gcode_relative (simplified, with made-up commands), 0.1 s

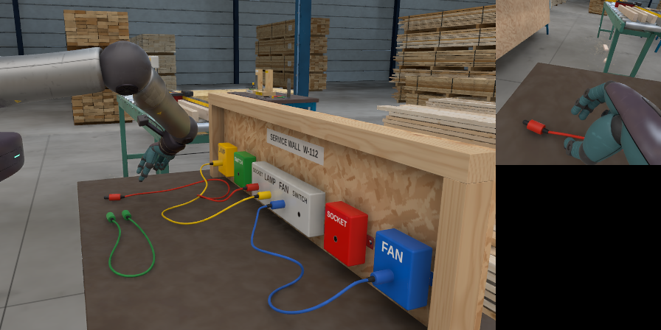R 348 443 81, -53 4 -85, -15 98 13, 35, tips 15 22 124, 24 72 125, 6 72 125, -10 40 66, -22 39 60. Base. Camera 602 -848 412, 5 97 -23, 100 -5 0

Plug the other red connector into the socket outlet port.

G91 G1 X-8.3 Y4.0 Z-4.1 A0.1 B0.0 C2.1 S35.1
